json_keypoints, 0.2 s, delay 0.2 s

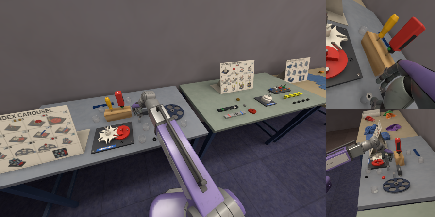R 610 304 79, 0 1 -100, 66 75 0, 30, tips 15 25 122, 23 71 123, 6 71 123, -9 31 78, -18 32 70. Base. Camera 40 165 644, 74 -6 -67, -8 -100 0
{"arm": {"points": [610.2, 303.5, 198.8, 593.4, 285.6, 78.7, 626.7, 323.1, 78.9], "thumb": [15.4, 25.5, 121.5], "index": [23.4, 70.8, 122.9], "middle": [6.1, 70.5, 122.8], "ring": [-8.6, 31.2, 77.6], "little": [-18.5, 32.3, 69.9]}, "base": [0.0, 0.0, 0.000]}

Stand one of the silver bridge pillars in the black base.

{"arm": {"points": [609.0, 303.1, 182.1, 591.9, 284.2, 61.9, 626.8, 323.3, 62.3], "thumb": [15.4, 23.4, 121.8], "index": [23.4, 71.1, 122.8], "middle": [6.1, 71.0, 122.9], "ring": [-8.6, 31.2, 78.4], "little": [-18.2, 32.8, 71.1]}, "base": [0.0, -0.1, 0.000]}
